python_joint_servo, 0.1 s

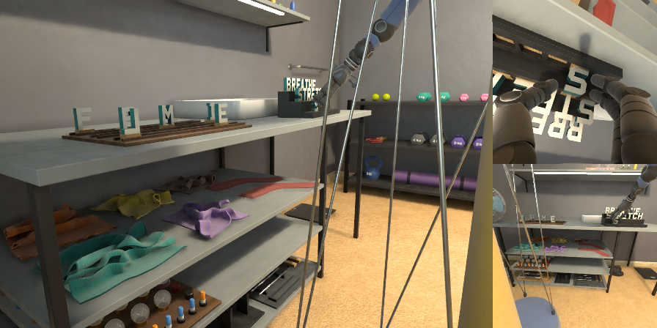R joints 41 89 -93 103 3 -5 -26, 599 -671 878, 66 16 -74, -40 90 -17, 58, tips 0 -42 176, 15 38 178, -15 39 178. Torso joints 912. Base. Camera -118 645 906, 64 -74 -21, -76 -65 -2
arm.servo_j([0.718, 1.545, -1.620, 1.789, 0.059, -0.092, -0.446])
arm.gripper.move(0.058)
arm.move_thumb(0.000, -0.042, 0.176)
arm.move_index(0.015, 0.038, 0.178)
arm.move_middle(-0.015, 0.039, 0.178)
torso.move(0.912)
base.move(0.000, 0.000, 0.000)

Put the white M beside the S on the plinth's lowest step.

arm.servo_j([0.718, 1.548, -1.620, 1.793, 0.058, -0.093, -0.446])
arm.gripper.move(0.059)
arm.move_middle(-0.015, 0.040, 0.178)
